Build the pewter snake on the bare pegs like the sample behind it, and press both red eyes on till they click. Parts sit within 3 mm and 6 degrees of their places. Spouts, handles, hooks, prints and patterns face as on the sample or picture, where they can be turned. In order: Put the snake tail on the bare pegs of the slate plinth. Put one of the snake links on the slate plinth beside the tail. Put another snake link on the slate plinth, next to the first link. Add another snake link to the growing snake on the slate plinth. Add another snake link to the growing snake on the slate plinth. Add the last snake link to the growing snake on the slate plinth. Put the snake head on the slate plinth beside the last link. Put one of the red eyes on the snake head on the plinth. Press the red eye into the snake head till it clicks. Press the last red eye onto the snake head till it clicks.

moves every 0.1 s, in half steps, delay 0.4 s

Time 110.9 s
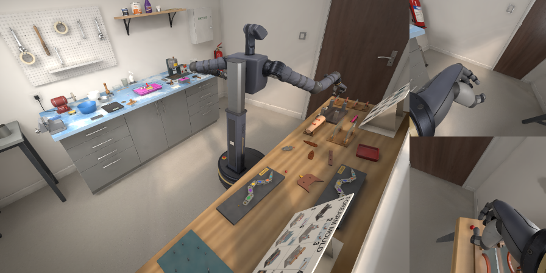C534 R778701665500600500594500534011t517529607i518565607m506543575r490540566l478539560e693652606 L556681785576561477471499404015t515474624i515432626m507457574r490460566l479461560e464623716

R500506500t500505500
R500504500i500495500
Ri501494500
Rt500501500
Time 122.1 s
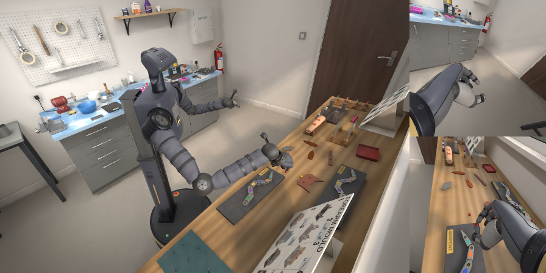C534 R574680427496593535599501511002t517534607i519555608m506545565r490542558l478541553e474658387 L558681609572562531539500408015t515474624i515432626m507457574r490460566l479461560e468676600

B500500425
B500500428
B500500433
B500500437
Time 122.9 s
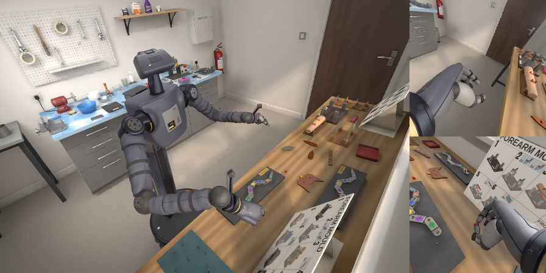C534 R525681365512593534594501465002t517534607i519555608m506545565r490542558l478541553e419658374 L593681535578562495493500400015t515474624i515432626m507457574r490460566l479461560e508676568

B500500462
L501500503 B500500468
B500500474
R502500501 L501500503 B500500481
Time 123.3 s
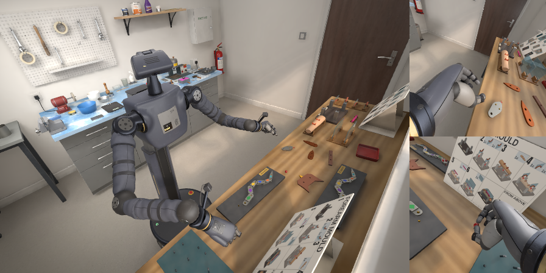C534 R502680349517593531587501450002t517534607i519555608m506545565r490542558l478541553e400658376 L596681506576562482477500403015t515474624i515432626m507457574r490460566l479461560e518676554

B500500487
R504498502 B500500494
R502498501 L499500502
hold
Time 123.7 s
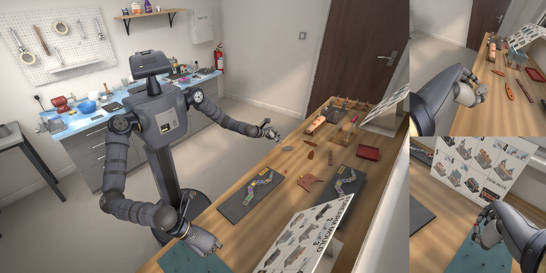C534 R488681342520593529582501442002t517534607i519555608m506545565r490542558l478541553e390658378 L596681490574562475468500405015t515474624i515432626m507457574r490460566l479461560e522676546

hold
hold
hold
L501496498499500497500
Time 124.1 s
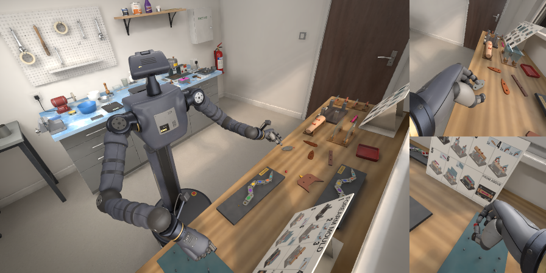C534 R485680341521593529581501441002t517534607i519555608m506545565r490542558l478541553e389658379 L596681487574562474466500406015t515474624i515432626m507457574r490460566l479461560e522676545

L506488492497502492500
L511478485494504484500
L515466478489506478500e509492504
L517454468486510470500e515486506
L519442460482514465500e515486506
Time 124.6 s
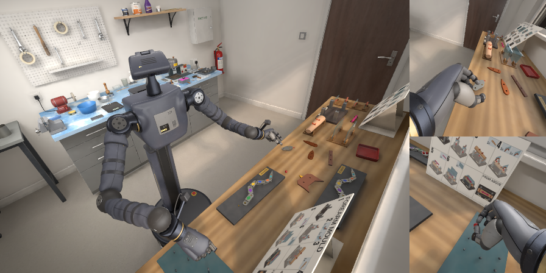C534 R486680341521593529581501441002t517534607i519555608m506545565r490542558l478541553e389658379 L597679486575560473466500406015t515474624i515432626m507457574r490460566l479461560e522676545

L515432452477520460500e513486505
L508420443475524455500e515484506
L497412434474530453500e518480508
L483410426472538452500e520478510
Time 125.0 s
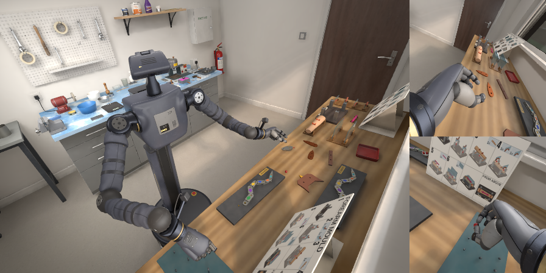C534 R486680341521593529581501441002t517534607i519555608m506545565r490542558l478541553e389658379 L601669479584540462459499409015t515474624i515432626m507457574r490460566l479461560e525674545

L469408418472548452500e520476510
L450412412473556454500e521474511
L431422411476564460500e522470514
L412434409480570464500e522468514
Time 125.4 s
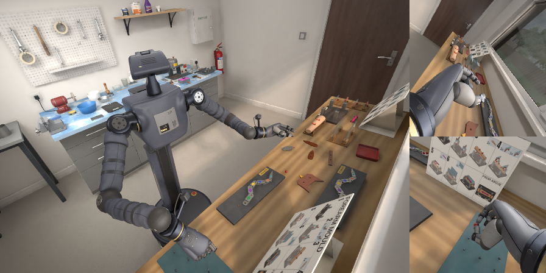C534 R486680341521593529581501441002t517534607i519555608m506545565r490542558l478541553e389658379 L601648464579500439439500421015t515474624i515432626m507457574r490460566l479461560e529670546

L394452411489576469500e521466513
L377472415497582475500e522462514
L365492424506586481500e522460514
L357508438515586485500e523458512
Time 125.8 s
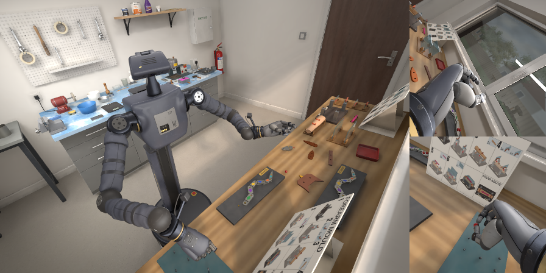C534 R486680341521593529581501441002t517534607i519555608m506545565r490542558l478541553e389658379 L585630443539467414411512456015t515474624i515432626m507457574r490460566l479461560e534664548

L357524454527580487500e524454510
L368540469537572489500e524452510
L385554485546560489500
L410570497552546489500e520454508
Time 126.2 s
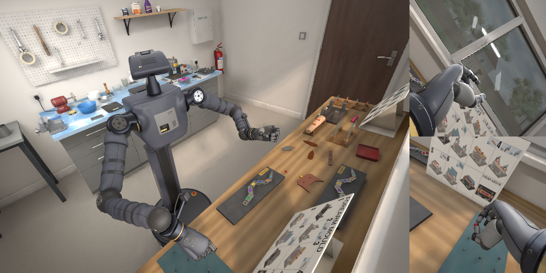C534 R486680341521593529581501441002t517534607i519555608m506545565r490542558l478541553e389658379 L553627425475469408405526517015t515474624i515432626m507457574r490460566l479461560e539656550

L436580508556532491500e518454509
L465586516560516490500e513456510
L491584522558502490500e511458509
L519580527555488488500e511458511
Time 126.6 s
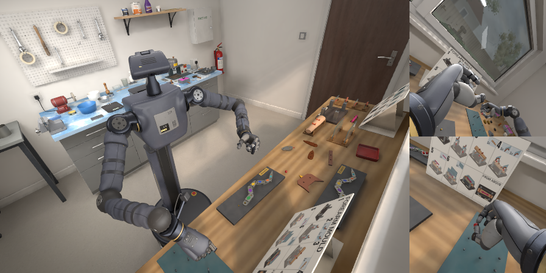C534 R486681341521593529581501441002t517534607i519555608m506545565r490542558l478541553e389658379 L526640422435500424425518564015t515474624i515432626m507457574r490460566l479461560e543646552

L539570531548478488500e508460512
L553556533540470486500e505466515
L563540535532466485500e503468514
L568526535525462487500e502472512
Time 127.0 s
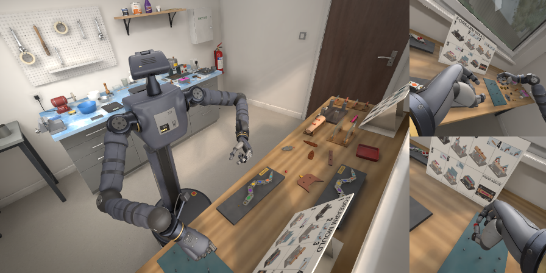C534 R486681342521593529581501441002t517534607i519555608m506545565r490542558l478541553e389658379 L524660427434535434428493569015t515474624i515432626m507457574r490460566l479461560e546637555

L568514535517462485500e499478513
L566504534511464485500e497482512
L561496530505466487500e498484510
L552490526501470487500e499484508
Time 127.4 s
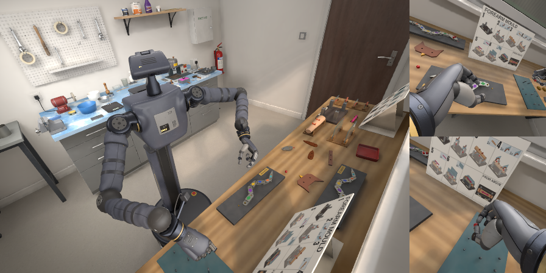C534 R486680341521593529581501441002t517534607i519555608m506545565r490542558l478541553e389658379 L538671434456558432412486545015t515474624i515432626m507457574r490460566l479461560e546630558

L543486522498474488500e499488508
L534488518497478492500e498492504
L524492514498484495500
L514492508500492496500
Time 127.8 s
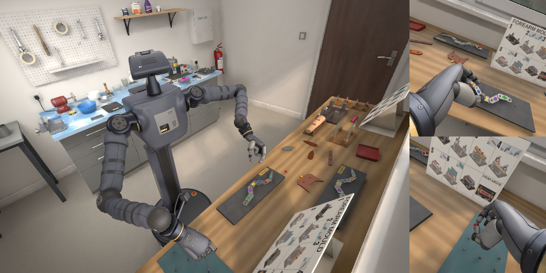C534 R486680341521593529581501441002t517534607i519555608m506545565r490542558l478541553e389658379 L553670441481565426402495520015t515474624i515432626m507457574r490460566l479461560e546626560

L506496502
hold
L500500500
hold
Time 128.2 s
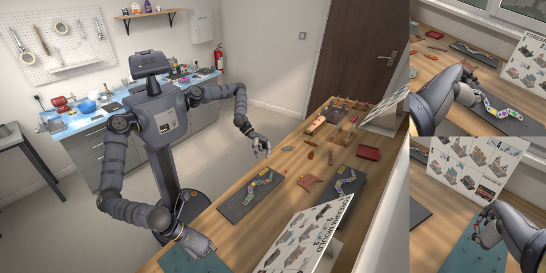C534 R486680341521593529581501441002t517534607i519555608m506545565r490542558l478541553e389658379 L559668444494564424400500508015t515474624i515432626m507457574r490460566l479461560e545625561

hold
L495504507498494499500t500509500i500492500
L492512514498488499500t500511500i500489500
L490524524498480499500t500510500
L493530532497470501500
L498534536491462501500
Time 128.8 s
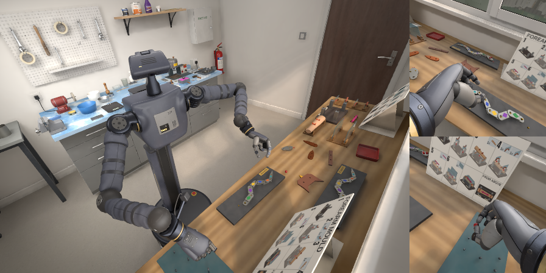C534 R486680341521593529581501441002t517534607i519555608m506545565r490542558l478541553e389658379 L559668445496564423400500506017t515476625i515430626m507457574r490460566l479461560e545625561

L506538537486456498500
L510536534484458496500
L513528527485462494500
L513522521485468494500e494546482
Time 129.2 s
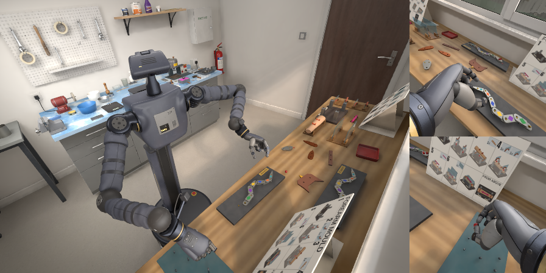C534 R486680341521593529581501441002t517534607i519555608m506545565r490542558l478541553e389658379 L558674451512561422401500484032t515486625i515421626m507457574r490460566l479461560e545629561

L517522522487466495500e476572490
L523526527488456493500e460600492
L531530535490450494500e455600483
L537530535495448496500e462582471
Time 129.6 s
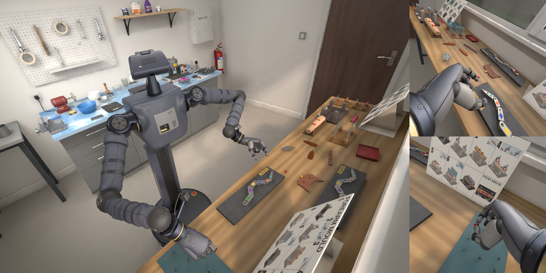C534 R486681341521593529581501441002t517534607i519555608m506545565r490542558l478541553e389658379 L562680457537551422410500457032t515486625i515421626m507457574r490460566l479461560e544639557

L541526532500448500500e468570463
L543522531506448507500e468564457
L547518533510450513500e467560454
L549516533510452517500e469554450
